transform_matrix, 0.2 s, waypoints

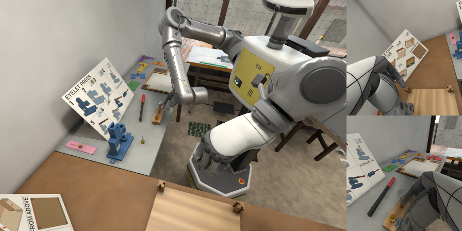R 512 -90 148, 54 -17 -82, -27 -96 2, 19, tips 14 26 134, 16 76 135, 7 47 80, -11 43 71. L 547 394 387, 0 0 -100, -100 0 0, 22, tips 14 -24 134, 16 -78 135, 7 -47 80, -11 -43 72. Base. Camera 714 541 712, -27 -67 -69, -95 31 7
right matrix: 0.797 -0.267 0.542 0.512 -0.209 -0.964 -0.167 -0.090 0.567 0.020 -0.824 0.148; gripper: 0.019; thumb: 0.014 0.026 0.134; index: 0.016 0.076 0.135; middle: 0.007 0.047 0.080; ring: -0.011 0.043 0.071
left matrix: 0.000 -1.000 -0.002 0.547 -1.000 0.000 0.000 0.394 0.000 0.002 -1.000 0.387; gripper: 0.022; thumb: 0.014 -0.024 0.134; index: 0.016 -0.078 0.135; middle: 0.007 -0.047 0.080; ring: -0.011 -0.043 0.072
base: 0.000 0.000 0.000

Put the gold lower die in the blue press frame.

right matrix: 0.732 -0.407 0.546 0.513 -0.314 -0.913 -0.260 -0.088 0.604 0.019 -0.797 0.133; thumb: 0.015 0.025 0.134; index: 0.017 0.075 0.135; middle: 0.007 0.047 0.081; ring: -0.011 0.043 0.072
left matrix: -0.001 -1.000 -0.002 0.547 -1.000 0.001 0.000 0.394 0.000 0.002 -1.000 0.387; thumb: 0.014 -0.024 0.135; index: 0.016 -0.077 0.135
base: 0.000 0.000 0.001
